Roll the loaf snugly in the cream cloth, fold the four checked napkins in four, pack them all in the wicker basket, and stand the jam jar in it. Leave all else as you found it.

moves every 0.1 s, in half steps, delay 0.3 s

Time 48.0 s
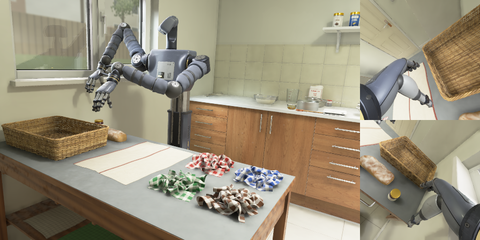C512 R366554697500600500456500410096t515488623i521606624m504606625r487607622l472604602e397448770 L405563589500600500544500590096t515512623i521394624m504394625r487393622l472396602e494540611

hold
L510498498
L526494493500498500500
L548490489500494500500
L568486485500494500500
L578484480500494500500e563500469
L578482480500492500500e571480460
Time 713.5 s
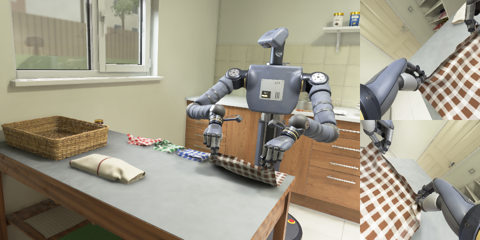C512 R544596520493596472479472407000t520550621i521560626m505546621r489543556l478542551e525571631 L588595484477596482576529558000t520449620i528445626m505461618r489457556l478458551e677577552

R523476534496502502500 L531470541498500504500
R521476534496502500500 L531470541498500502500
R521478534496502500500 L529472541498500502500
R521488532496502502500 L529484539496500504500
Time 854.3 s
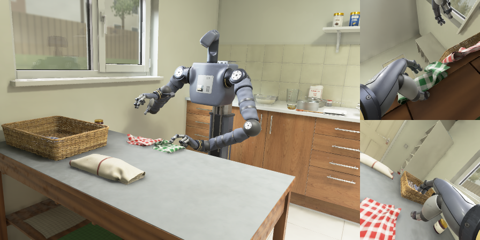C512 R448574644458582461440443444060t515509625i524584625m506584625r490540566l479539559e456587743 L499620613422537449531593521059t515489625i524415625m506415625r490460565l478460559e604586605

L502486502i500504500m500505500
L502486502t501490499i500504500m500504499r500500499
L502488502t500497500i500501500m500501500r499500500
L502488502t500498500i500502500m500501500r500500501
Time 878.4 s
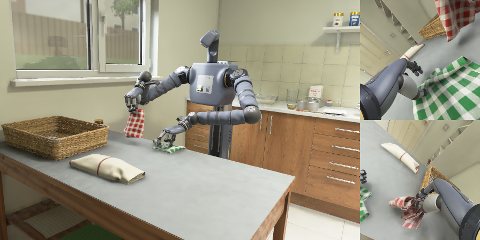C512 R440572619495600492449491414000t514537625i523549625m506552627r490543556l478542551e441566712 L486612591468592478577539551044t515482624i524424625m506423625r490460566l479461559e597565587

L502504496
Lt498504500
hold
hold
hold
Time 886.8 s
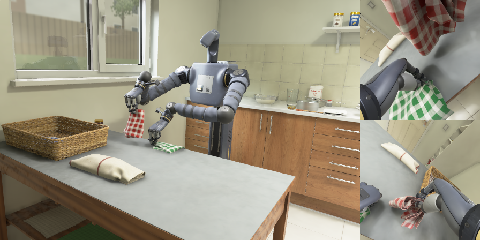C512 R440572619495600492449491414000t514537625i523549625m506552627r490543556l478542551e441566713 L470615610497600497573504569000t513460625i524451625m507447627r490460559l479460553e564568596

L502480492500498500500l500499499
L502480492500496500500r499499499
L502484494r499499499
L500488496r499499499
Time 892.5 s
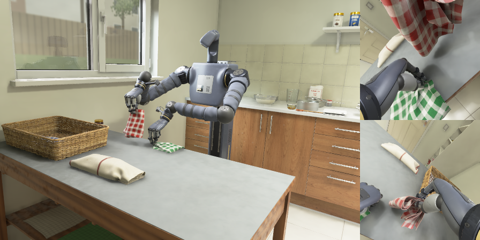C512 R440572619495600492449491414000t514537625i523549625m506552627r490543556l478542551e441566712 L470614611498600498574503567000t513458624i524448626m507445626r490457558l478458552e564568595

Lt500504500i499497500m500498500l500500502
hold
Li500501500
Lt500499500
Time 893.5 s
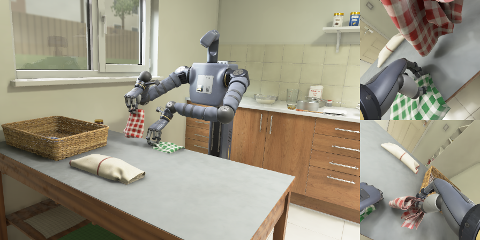C512 R440572619495600492449491414000t514537625i523549625m506552627r490543556l478542551e441566712 L470614611498600498574503567032t515477624i524430625m506429625r490460566l479461560e564568595

L522456506488504514500t500512500i500488500m500488500e526492485
L530466509486504516500t500512500i500488500m500488500e534498487
L540478515484504520500t500509500e542508491
L546488519482504522500e548514493
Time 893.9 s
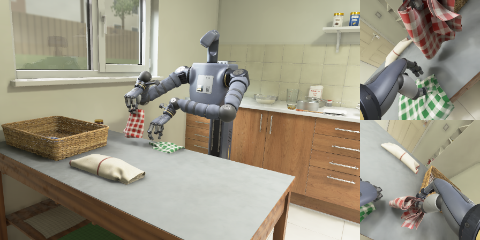C512 R440572619495600492449491414000t514537625i523549625m506552627r490543556l478542551e441567712 L473605611491599491574513566040t515480624i524426625m506425625r490460566l479461560e566565593

L548492519481504524500
L548492521481506524500
L548492521481506524500
L548492521481506524500
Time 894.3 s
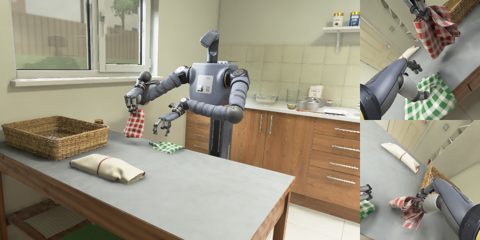C512 R440572619495600492449491414000t514537625i523549625m506552627r490543556l478542551e441566713 L481600614475595480573532561061t515491624i524415625m506415625r490460566l479461560e575566590

L548492519481506524500e548510503
L546494519481506524500t500504500i500496500m500496500
L544502521481504524500t500505500i500495500m500495500
L545514523481504524500
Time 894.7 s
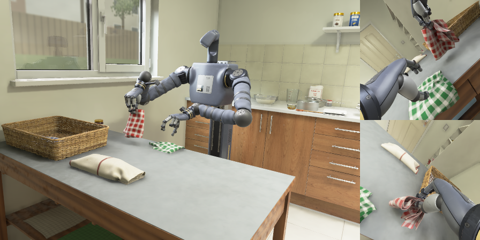C512 R440572619495600492449491414000t514537625i523549625m506552627r490543556l478542551e441566712 L491598618457584468567554551062t515492624i524415625m506415625r490460566l479461560e587571591

L545526523481504526500i500498500
L545538523481504526500e537524523
L543544525481502526500e527524523
L539544523483502526500e519526526
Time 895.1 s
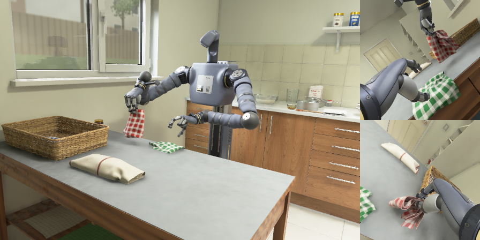C512 R440572619495600492449491414000t514537625i523549625m506552627r490543556l478542551e441566712 L500599622441570459557572540071t515496624i524410625m506410625r490460566l479461560e597574593

L530546517485504524500e511524524
L520552510486502520500e500524522
L506556498488500516500
L496558492492500510500
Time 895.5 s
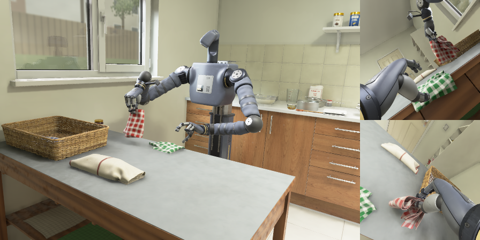C512 R440572619495600492449491414000t514537625i523549625m506552627r490543556l478542551e441566712 L508608627429551452542586528072t515497624i524410625m506410625r490460566l479461560e604579598

L492550490496500506500
L494536492496500504500
L498518494
L500506498
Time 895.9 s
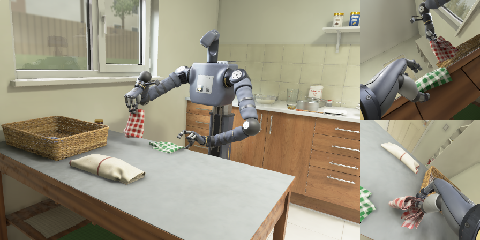C512 R440572619495600492449491414000t514537625i523549625m506552627r490543556l478542551e441566712 L509619627423539449533592521072t515497624i524410625m506410625r490460566l479461560e602585603

hold
hold
hold
hold
L486500484
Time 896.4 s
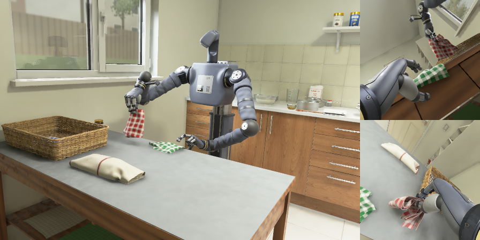C512 R440572619495600492449491414000t514537625i523549625m506552627r490543556l478542551e441566712 L509623626423537448532593520072t515497624i524410625m506410625r490460566l479461560e601587605

L471500469502500502500
L465500461e480490486
L467500463e480488484
L473500471
L481500476
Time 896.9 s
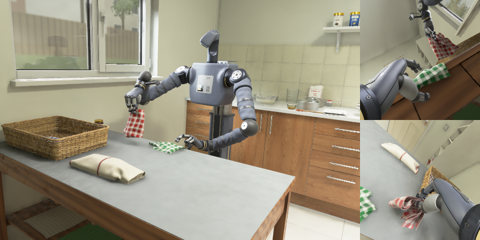C512 R440572619495600492449491414000t514537625i523549625m506552627r490543556l478542551e441566712 L506623622423537449531593520072t515497624i524410625m506410625r490460566l479461560e600586604

L486498478
L488498480t500498500i500501500m500501500
L494492490t500499500
L500484500
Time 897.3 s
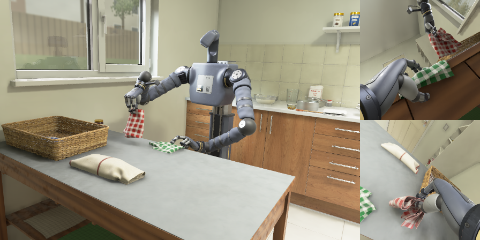C512 R440572619495600492449491414000t514537625i523549625m506552627r490543556l478542551e441566712 L500623616422537449531593521072t515497624i524410625m506410625r490460566l479461560e596584602

L504484504t500494500i500503500m500503500l500500499
L504486504t500498500i500502500m500502500l501500500
L502488504t500494500i500504500m500503500l500500499
L502490504t500497500i500504500m500504500l500500501
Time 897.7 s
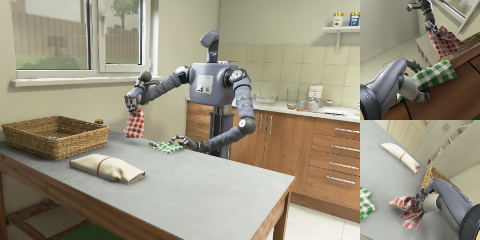C512 R440572619495600492449491414000t514537625i523549625m506552627r490543556l478542551e441566712 L498621613423537449531593521070t515496624i524411625m506411625r490460566l479461560e596583601

L502490502t500496500i500505500m500505500
L504488502t500496500i500505500m500505500
L502486502t500496500i500505500m500505500
L502486502t500496500i500505500m500505500
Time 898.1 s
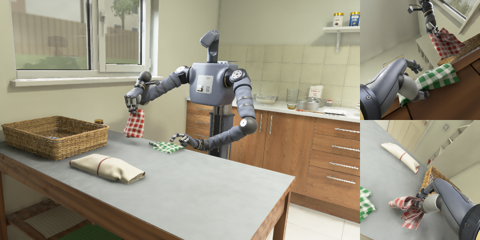C512 R440572619495600492449491414000t514537625i523549625m506552627r490543556l478542551e441566712 L499618614423537449531593521061t515490624i524415625m506414625r490460566l478461559e597582600

L502488502i500502500m500501500l501500499
L502488502t501486498i500507499m500506499r500500498l501500498
L502488502t500497500i500502500m500502500r500500501l500500499
L502488500t501489498i500507499m500507499r500500498l500500499e498490492
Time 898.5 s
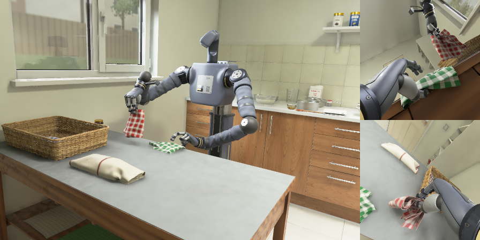C512 R440572619495600492449491414000t514537625i523549625m506552627r490543556l478542551e441566712 L499616614423537449531593521050t515486624i524421625m506421625r490460566l478461560e598581599

L502486500t499506501i500497501m500498501r500500501l500500501
L502488502
hold
Lt500502500
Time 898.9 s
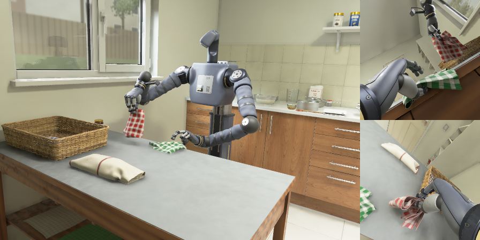C512 R440572619495600492449491414000t514537625i523549625m506552627r490543556l478542551e441566712 L500613615423537449531593521038t516479624i524426625m506425625r490460565l479461559e599580598

hold
hold
hold
Lt500498500i500503500m500502500
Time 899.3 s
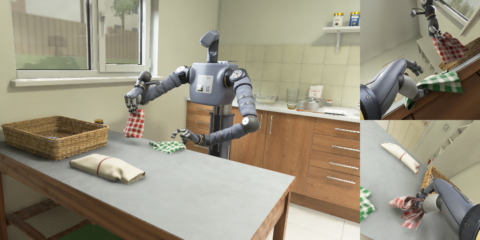C512 R440572619495600492449491414000t514537625i523549625m506552627r490543556l478542551e441566713 L500612615423537449531593521046t515484625i524423626m506423626r490460566l479461560e599580598

Lt500494500i500506500m500505500
Li500506500m500505500
Lt500495500i500506500m500505500
Lt500496500i500507500m500505500
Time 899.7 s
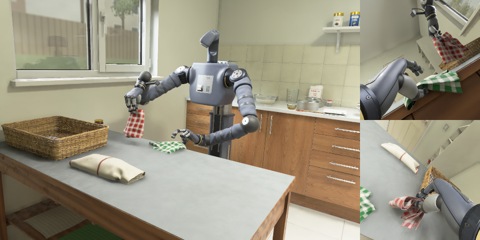C512 R440572619495600492449491414000t514537625i523549625m506552627r490543556l478542551e441566713 L500612615423537449531593521046t515484624i524423626m506423626r490460566l479461560e599580598

L500498500t500496500i500507500m500505500
Lt500495500i500507500m500506500
Lt500495500i500507500m500506500
Lt500495500i500507500m500506500
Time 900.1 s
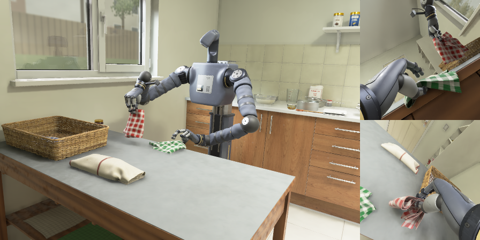C512 R440572619495600492449491414000t514537625i523549625m506552627r490543556l478542551e441566713 L500612615423537449531593521032t515477625i524432626m506430626r490460566l479461560e599580598

Lt500495500i500507500m500506500
Lt500495500i500507500m500506500
Lt500495500i500507500m500506500
Lt500494500i500508499m500506500
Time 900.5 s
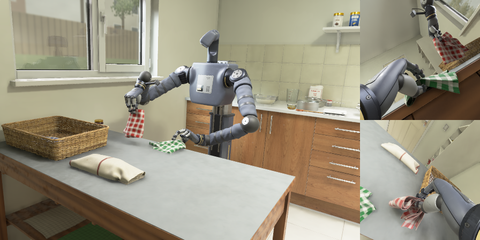C512 R440572619495600492449491414000t514537625i523549625m506552627r490543556l478542551e441566713 L500612615423537449531593521018t515472625i524441626m506437626r490460566l479461560e599579598

Lt500494500i500507498m500506500
Lt499493499m500506499
Lt500491499m500507499
Lt500493498i498504499m500503499
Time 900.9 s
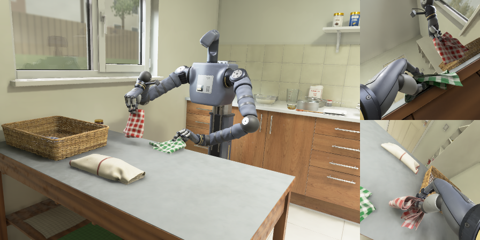C512 R440572619495600492449491414000t514537625i523549625m506552627r490543556l478542551e441566713 L500612615423537449531593521007t516467625i524447626m506443626r490460566l479461560e599579598

Lt502477492i496511496m499509495r500500498l500500499
Lt504463483i493517492m498516490r500500497l501500497
Lt505456477i491521489m498519488
Lr500500497l501499497
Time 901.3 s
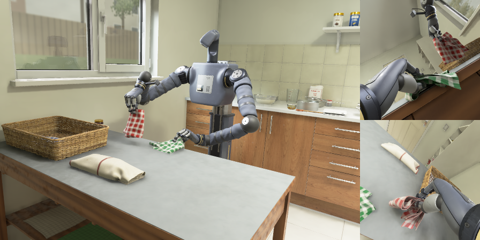C512 R440572619495600492449491414000t514537625i523549625m506552627r490543556l478542551e441566713 L500612615423537449531593521002t515466626i525450626m506449626r490460566l479461560e599579598

Li491520490r500500497
Ll500500498
Lr500500497l500500498
Li491521489l500500498
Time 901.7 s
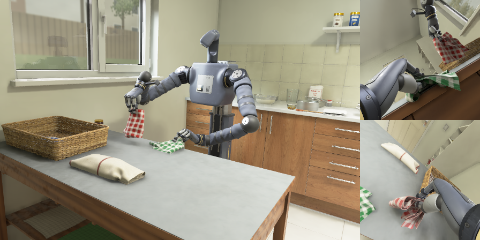C512 R440572619495600492449491414000t514537625i523549625m506552627r490543556l478542551e441566713 L500612615423537449531593521000t515465625i526451625m506450625r490460563l479461557e599579598

Lr500499497l500499498
Ll500499498
hold
Lr500499499l500499499
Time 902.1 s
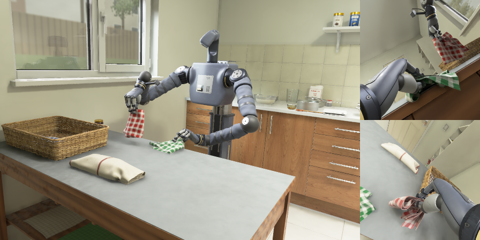C512 R440572619495600492449491414000t514537625i523549625m506552627r490543556l478542551e441566713 L500612615423537449531593521000t515465625i525450626m506450625r490460559l479460554e599579598

L498496498506500496500l500499499
L496490494510500492500r500499499
L494482490516500490500r499499499
L492476488520500488500r499499499
L492474486522500484500r500499499
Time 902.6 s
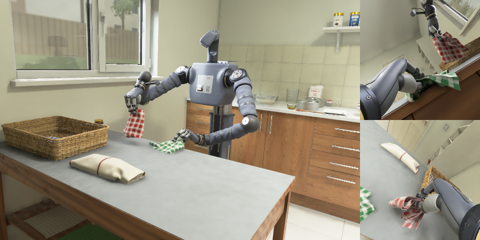C512 R440572619495600492449491414000t514537625i523549625m506552627r490543556l478542551e441566713 L500612615423538449531593521000t515465625i526450626m506449626r490459557l478459552e599579598

L492474486524502483500
L490474484524502483500r500499500
L488474482524500483500e499466476
L488474482524500483500e495464476
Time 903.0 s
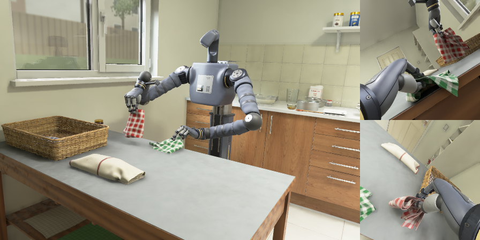C512 R440572619495600492449491414000t514537625i523549625m506552627r490543556l478542551e441566713 L498607612428553456541585534000t515465625i526450626m506449626r490458556l478458551e602575594

L486474480526500483500
L486474480526500481500
L486474480526500481500
L490478482522500486500t506457477
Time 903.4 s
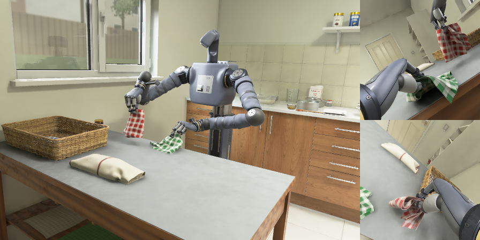C512 R440572619495600492449491414000t514537625i523549625m506552627r490543556l478542551e441566713 L496603609435568467550572548000t515465625i525451625m506450625r490457556l478458551e602568589

L492484486516500490500
L496492494508500494500
Li491520490
hold
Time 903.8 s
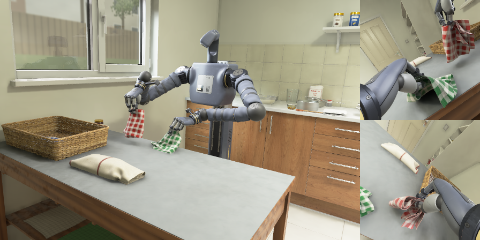C512 R440572619495600492449491414000t514537625i523549625m506552627r490543556l478542551e441566713 L493598606444581481558555560000t514465625i525451625m506449626r490457556l478458551e602560585

hold
Lm498520488
L500500500
hold
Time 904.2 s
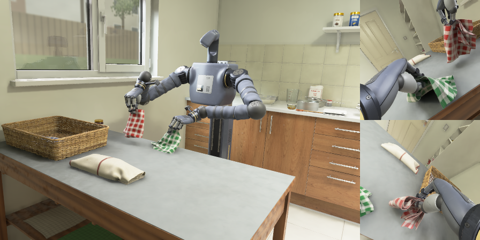C512 R440572619495600492449491414000t514537625i523549625m506552627r490543556l478542551e441566712 L493597605446583483560551562000t514465625i525451625m506449626r490457556l478458551e601559584

Lt506456477
hold
hold
L498492494504500498500
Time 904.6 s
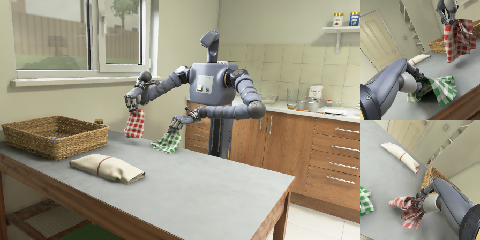C512 R440572619495600492449491414000t514537625i523549625m506552627r490543556l478542551e441566712 L493597605446583483560551562000t514465625i525451625m506450626r490457556l478458551e601559584

L494484486508500494500
L490474478514500490500e492464484
L487470474518500488500e492454482
L485466470518500488500e492450482
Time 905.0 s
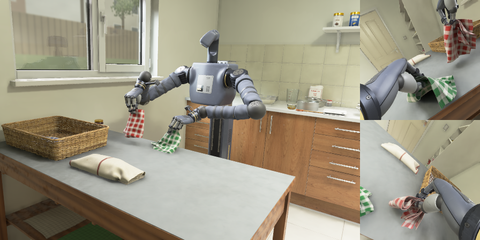C512 R440572619495600492449491414000t514537625i523549625m506552627r490543556l478542551e441566712 L493597605446583484560551562000t514465626i525451625m506450626r490457556l478458551e601558584

L485464472518500488500e492452484
L487460472518498488500
L489456474516500490500
L491454476514500492500
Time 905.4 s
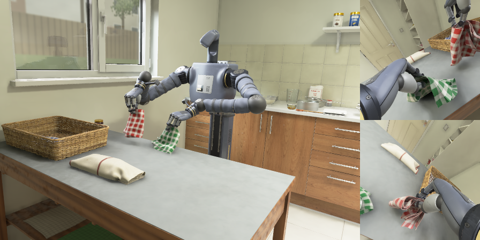C512 R440572619495600492449491414000t514537625i523549625m506552627r490543556l478542551e441566712 L491592600453588493563540567000t514465626i525451625m506450626r490457556l478458551e600549580

L494450478512500492500
L496450480510500492500
L496450480510500494500
L496460482508500494500
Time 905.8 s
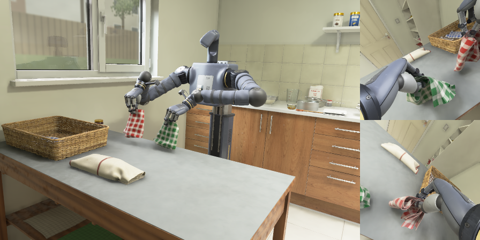C512 R440572619495600492449491414000t514537625i523549625m506552627r490543556l478542551e441566712 L488582594461592505566525571000t514465626i525451625m506450626r490457556l478458551e599540578

L498470488506500496500
L500486494
L500496498
hold
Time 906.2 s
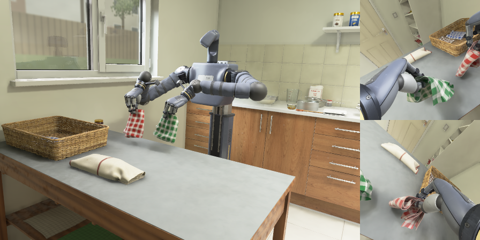C512 R440572619495600492449491414000t514537625i523549625m506552627r490543556l478542551e441566712 L487572590466593511567516573000t514465626i525451625m506450626r490457556l478458551e598533577

hold
hold
hold
hold
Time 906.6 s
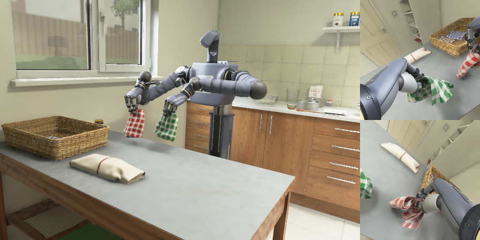C512 R440572619495600492449491414000t514537625i523549625m506552627r490543556l478542551e441566712 L487570589466593512567515573000t514465626i525451625m506450626r490457556l478458551e598532577

hold
hold
hold
hold
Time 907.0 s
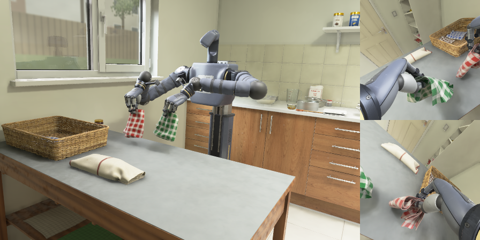C512 R440572619495600492449491414000t514537625i523549625m506552627r490543556l478542551e441566712 L487570589466593512567515573000t514465626i525451625m506450626r490457556l478458551e598532577

hold
hold
R492492510 L496494502500496500500
R482484520 L492488502500494500500e486488498
R469476533500498500500 L486480504500490500500
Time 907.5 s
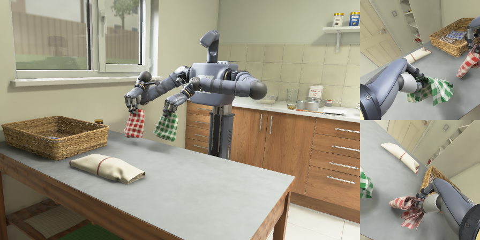C512 R440572619495600492449491414000t514537625i523549625m506552627r490543556l478542551e441566712 L487570590466593512567515573000t514465626i525451625m506450626r490457556l478458551e598532577

R461472543 L482474506500486500500
R459468547 L480472506500486500500
R459468545500498500500 L480472504500486500500
R459468545 L480472502500484500500
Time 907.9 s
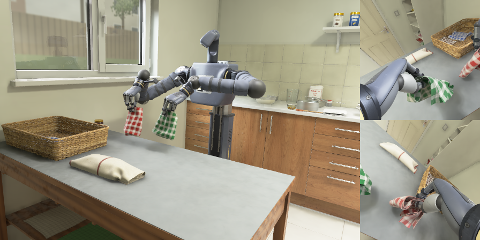C512 R436569623495600492449491414000t514537625i523549625m506552627r490543556l478542551e439565716 L486568590466593511564515576000t514465626i525451625m506450626r490457556l478458551e595531577

R459468545 L480472504500484500500
R459468545502498500500 L480472506500486500500
R459468545 L482474506500486500500
R459466545500498498500 L482474504500486500500
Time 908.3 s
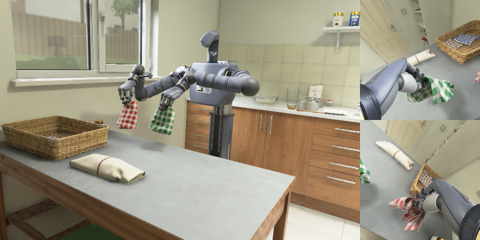C512 R428563632495600492450491414000t514537625i523549625m506552627r490543556l478542551e436561724 L482562591465593508556515581000t514465626i525451625m506450626r490457556l478458551e587528577

R459466545 L480472504500486500500
R459468545500498500500 L480472504500486498500e460476509
R459468545 L480472504500484498500e462474509
R459468547 L480472504498484500500
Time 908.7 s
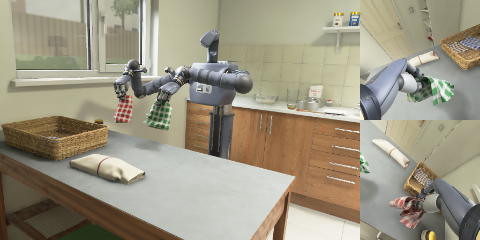C512 R419556642496600492452491413000t514537625i523549625m506552627r490543556l478542551e433557732 L477556592464593503546515588000t514465626i525451625m506450626r490457556l478458551e579526578

R459468545500498500500 L480474504498486500500
R459468545 L480472504500486500500
R461468543 L482474504500486500500
R469474535 L486478504500488500500
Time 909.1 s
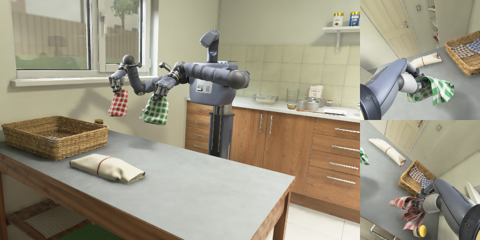C512 R411550651496600492452491413000t514537625i523549625m506552627r490543556l478542551e432553739 L473551592464593500537514592000t514465625i525451625m506450626r490457556l478458551e571521580

R477480525500498500500 L490484504500492500500
R488490512
L500498498
R502500500
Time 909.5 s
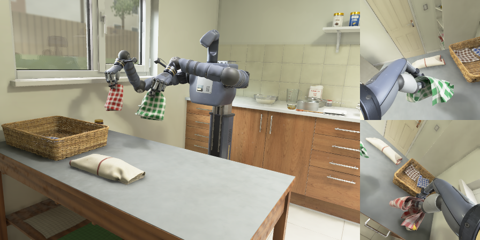C512 R401542661496600492453491412000t514537625i523549625m506552627r490543556l478542551e431549744 L469545593465593495527515595000t514465625i525451625m506450626r490457556l478458551e563518582

hold
hold
hold
B501500500
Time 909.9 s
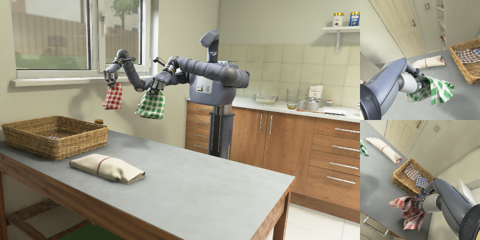C512 R400541663496600492454491412000t514537625i523549625m506552627r490543556l478542551e431548745 L468544593465593495525515596000t514465625i525451625m506450626r490457556l478458551e562517583

B508500500
B519500500
L496502496 B532500500
B543500500
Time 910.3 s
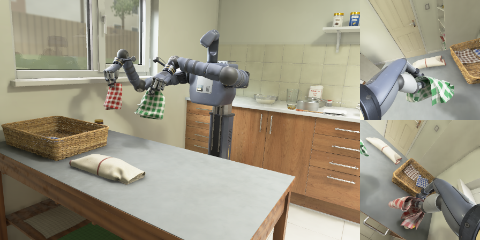C512 R400541663496600492454491412000t514537625i523549625m506552627r490543556l478542551e430548745 L468544593465593495525515596000t514465625i525451625m506450626r490457556l478458551e562517583

B552500500
B558500500
B563500500
B565500500
